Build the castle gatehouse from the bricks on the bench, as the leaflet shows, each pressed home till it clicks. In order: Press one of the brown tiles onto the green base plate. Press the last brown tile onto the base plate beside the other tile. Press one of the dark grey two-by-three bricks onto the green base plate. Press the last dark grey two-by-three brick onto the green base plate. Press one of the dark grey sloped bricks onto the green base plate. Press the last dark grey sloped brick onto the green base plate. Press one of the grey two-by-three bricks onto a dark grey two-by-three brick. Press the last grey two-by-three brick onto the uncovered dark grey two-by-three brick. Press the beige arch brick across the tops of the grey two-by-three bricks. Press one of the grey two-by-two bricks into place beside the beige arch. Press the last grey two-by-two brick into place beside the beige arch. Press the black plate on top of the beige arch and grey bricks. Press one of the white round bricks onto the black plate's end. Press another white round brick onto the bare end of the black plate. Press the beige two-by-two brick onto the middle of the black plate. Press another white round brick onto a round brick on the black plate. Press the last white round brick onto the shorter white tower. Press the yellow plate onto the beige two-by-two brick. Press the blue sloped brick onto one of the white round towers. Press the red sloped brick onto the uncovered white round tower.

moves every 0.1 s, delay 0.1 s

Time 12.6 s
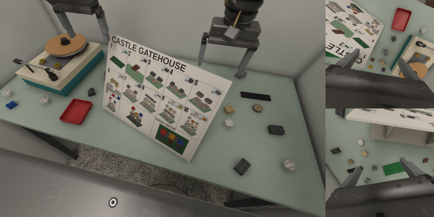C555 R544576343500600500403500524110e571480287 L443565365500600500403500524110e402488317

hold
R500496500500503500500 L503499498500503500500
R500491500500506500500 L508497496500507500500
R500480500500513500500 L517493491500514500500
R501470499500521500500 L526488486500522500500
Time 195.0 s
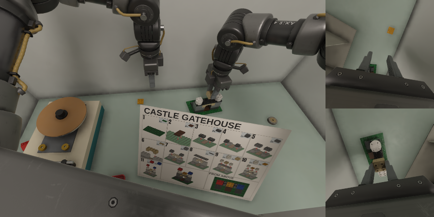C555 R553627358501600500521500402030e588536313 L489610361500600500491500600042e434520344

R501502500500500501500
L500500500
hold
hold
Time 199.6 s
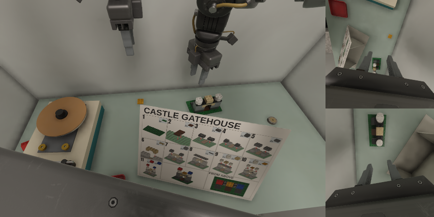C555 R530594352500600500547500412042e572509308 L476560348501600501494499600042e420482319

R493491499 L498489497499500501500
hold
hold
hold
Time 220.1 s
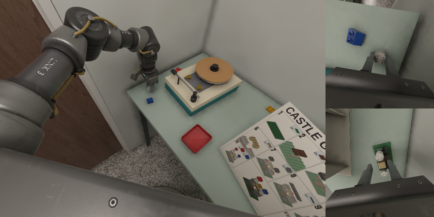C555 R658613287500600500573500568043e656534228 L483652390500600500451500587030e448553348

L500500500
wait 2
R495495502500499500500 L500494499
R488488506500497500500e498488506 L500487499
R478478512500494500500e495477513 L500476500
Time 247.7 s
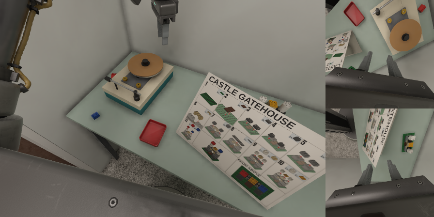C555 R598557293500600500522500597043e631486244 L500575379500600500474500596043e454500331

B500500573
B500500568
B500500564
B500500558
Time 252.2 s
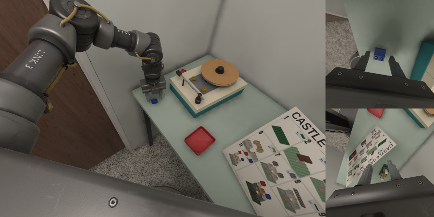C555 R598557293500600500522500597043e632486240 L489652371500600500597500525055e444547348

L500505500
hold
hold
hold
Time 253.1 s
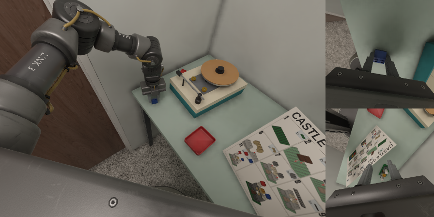C555 R598557293500600500522500597043e632486240 L489653371500600500597500525031e444548348

hold
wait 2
L500495500
L500488500
L501476500
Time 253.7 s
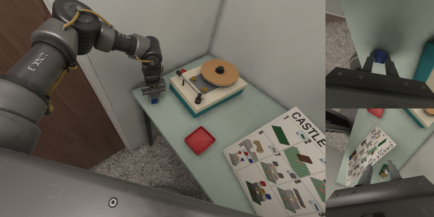C555 R598557293500600500522500597043e632486240 L489652371500600500597500525030e444547348

L502467501
L506458504
L511453507500499500500
L515450511
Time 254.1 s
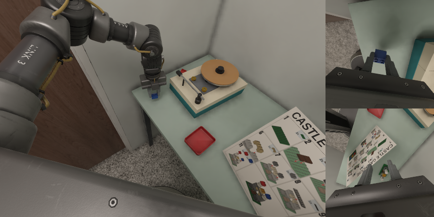C555 R598557293500600500522500597043e632486240 L491639372500600500597500525030e443537347

L519447513500498500500
L520448513500498500500e522467491
L519451512500498500500
L514463510
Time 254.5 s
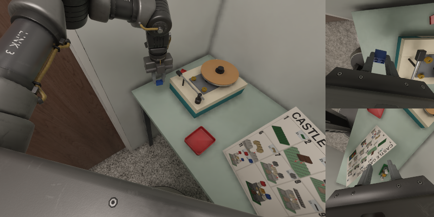C555 R598557293500600500522500597043e632486240 L498619377500600500596500527030e450524344

L509475506500499500500
L504488503
hold
hold
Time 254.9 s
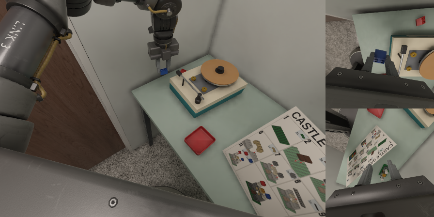C555 R598557293500600500522500597043e632486240 L501610379500600500596500528030e454521343

hold
hold
B500500498
B500500493
B500500484
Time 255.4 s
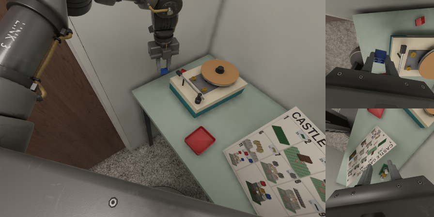C555 R598557293500600500522500597043e632486239 L501610379500600500596500528030e454521343

B500500475
B500500466
R502500498 L502500499 B500500458
B500500451
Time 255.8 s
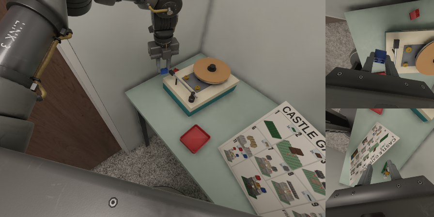C555 R598557293500600500523500597043e632486237 L501610379500600500596499528030e456521343

L501500500 B500500445
B500500438
B500500434
L501499499 B500500429
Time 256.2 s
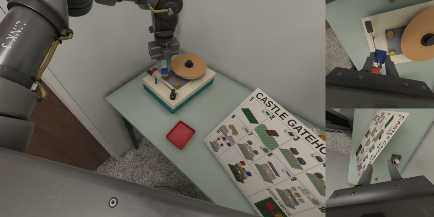C555 R599557293500600500522500597043e633486236 L502610379500600500596500528030e457521343

R500500499 B500500424
B500500420
B500500418
B500500417
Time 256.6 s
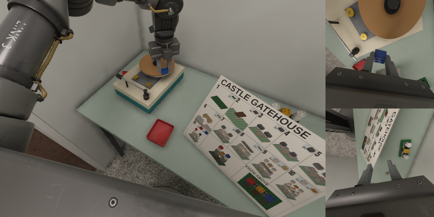C555 R599557293500600500523500597043e633486235 L502610379500600500596500528030e458521344

L500500500 B500500417
B500500416
B500500418
B500500420
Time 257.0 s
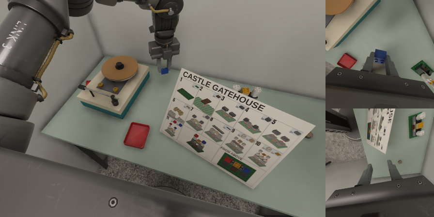C555 R599557293500600500522500597043e633486235 L502610379500600500596500528030e458521344

B500500422
B500500426
B500500431
B500500436
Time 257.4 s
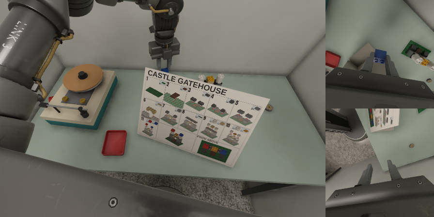C555 R599557293500600500522500597043e632486236 L502610379500600500596500528030e457521344

B500500442
L499499500 B500500449
B500500456
L498500500 B500500464
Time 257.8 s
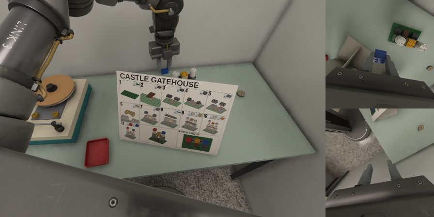C555 R599557293500600500522500597043e632486237 L502610379500600500596500528030e456521343

B500500472
R499500501 L498500500 B500500480
B500500488
R498500501 L498500500
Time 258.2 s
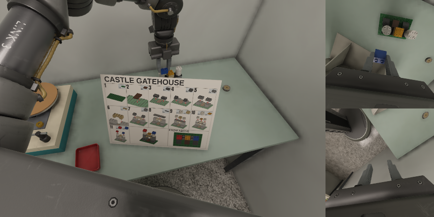C555 R599557293500600500522500597043e632486239 L501610379500600500596500528030e454521343

R498499501
hold
hold
hold
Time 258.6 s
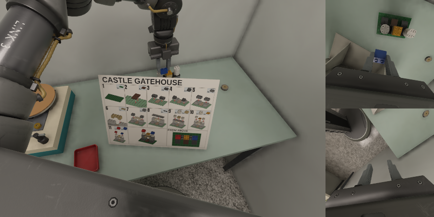C555 R598557293500600500522500597043e632486240 L501610379500600500596500528030e454521343

hold
L498503506500499500500
L496508514500498500500
L493516526500496500500
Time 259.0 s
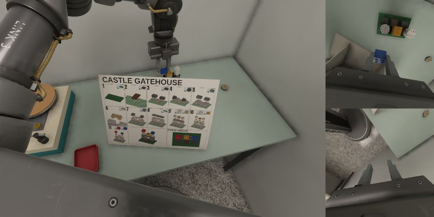C555 R598557293500600500522500597043e632486240 L501610381500600500596500529030e454523343

L492522534500495500500
L491524535500495501500
L493522528500496501500
L496517517
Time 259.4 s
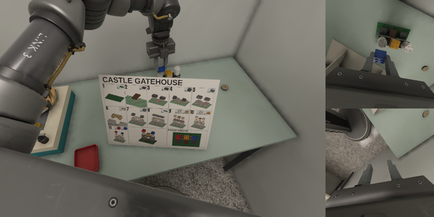C555 R598557293500600500522500597043e632486240 L498618392500600499594500535030e463533343

L498511507e506515501
Le500508501
L499502500
hold
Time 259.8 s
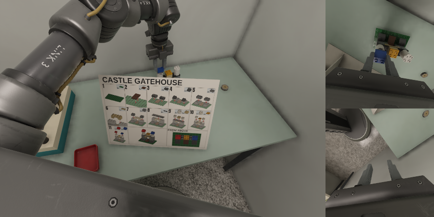C555 R598557293500600500522500597043e632486240 L497622396500600500593500536030e465537343

hold
hold
L500500500
L500501500
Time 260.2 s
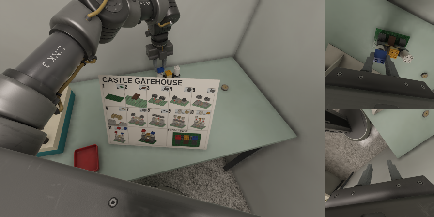C555 R598557293500600500522500597043e632486240 L497623396499600500593501536030e465537343

L500503500
L500504500
L500505500
L500505500
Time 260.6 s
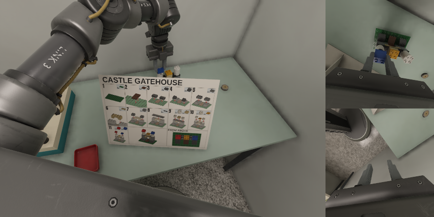C555 R598557293500600500522500597043e632486240 L497624396499600500593501536030e465538343

L500504500
L499503500
hold
hold
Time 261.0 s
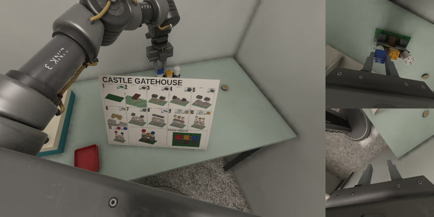C555 R598557293500600500522500597043e632486240 L497625396500600500593500536030e465539343

L500502499
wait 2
L500500500500500500500
L500498500
L500498500
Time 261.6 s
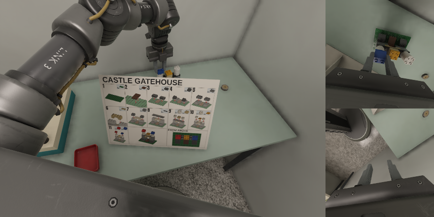C555 R598557293500600500522500597043e632486240 L497625396500600500593500536030e465539343

L500499499
L500501499
L500502500
L500504500
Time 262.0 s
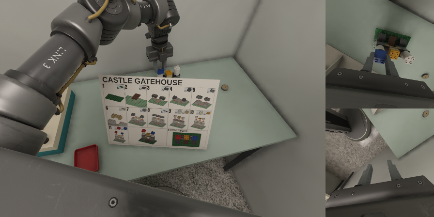C555 R598557293500600500522500597043e632486240 L497625396500600500593500536030e465539344

L500506500
L500508500
L500510500
L500510500
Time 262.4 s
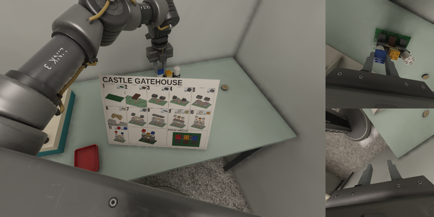C555 R598557293500600500522500597043e632486240 L497626396500600501593500536030e465540344

hold
hold
L500504500
L500500500500500500512
hold
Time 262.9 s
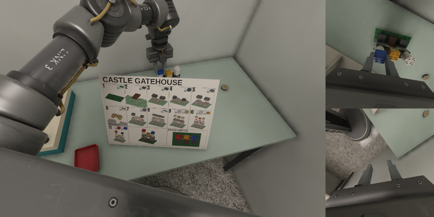C555 R598557293500600500522500597043e632486240 L497626396500600500593500536030e465540344

L500499500
hold
hold
hold
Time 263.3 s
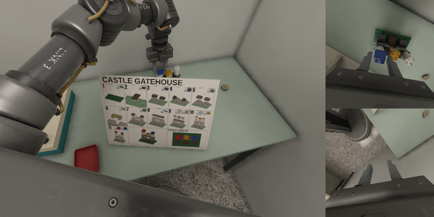C555 R598557293500600500522500597043e632486240 L497626396500600500593500536042e465539344

hold
L500495500
L499488499
L495476498500501500500
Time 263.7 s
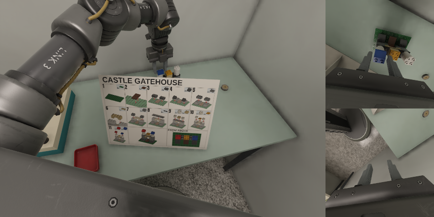C555 R598557293500600500522500597043e632486240 L497625396500600500593500536042e464538343

L490468495499502500500
L479463490500503500500
L469463484500504500500
L460462481500506500500
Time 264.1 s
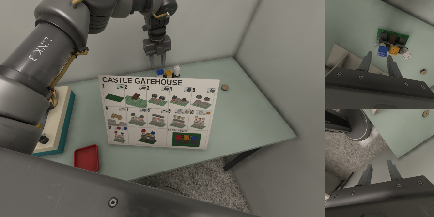C555 R598557293500600500522500597043e632486240 L492613393499600501594500533042e452526344

L457462479499507500500
L458464479499507500500
L461467480499506500500
L470474485499505500500
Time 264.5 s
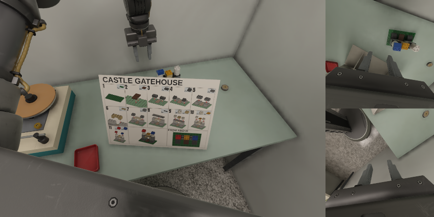C555 R598557293500600500522500597043e632486240 L476598386500600501597500525042e432513341

L479482489
L490492495
L496498498
hold
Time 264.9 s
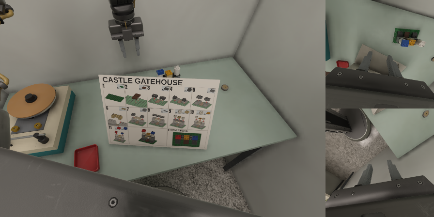C555 R598557293500600500523500597043e632486240 L469592382500600500598500522042e426510340

hold
hold
B500500503
B500500513
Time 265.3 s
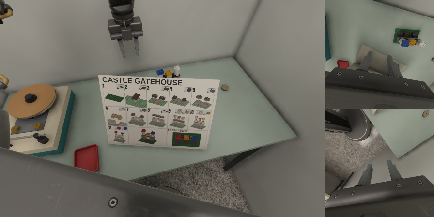C555 R598557293500600500522500597043e632486240 L468592382500600500598500522042e425510339

B500500528
R498500501 L498500500 B500500544
B500500556
B500500564
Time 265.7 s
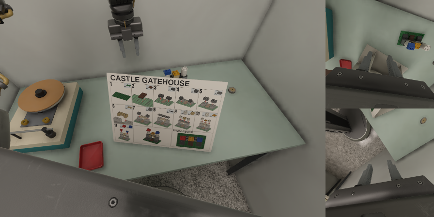C555 R598557293500600500523500597043e631486243 L468592382499600500598501522042e422510338

R498499501 L498500500 B500500570
B500500574
B500500574
L499500500 B500500569
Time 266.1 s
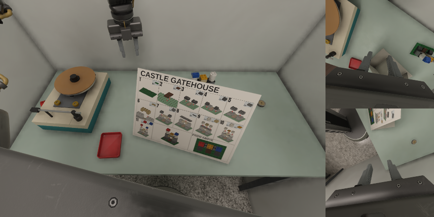C555 R598557293500600500522500597043e631486244 L468592382500600500598500522042e422510337

B500500564
B500500553
R501500499 L501499499 B500500541
L503499499 B500500529
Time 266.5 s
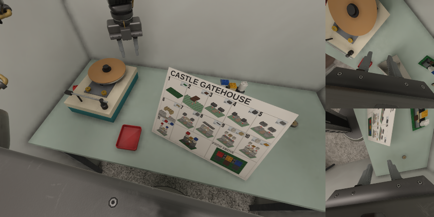C555 R598557293500600500522500597043e632486242 L468592382500600500598500522042e424510338

R502500498 B500500513
R502500498 L503500500
hold
hold
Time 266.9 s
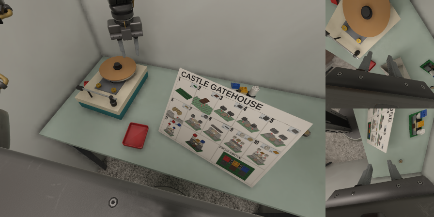C555 R598557293500600500522500597043e632486240 L469592382500600500598500522042e426510339

hold
hold
hold
hold
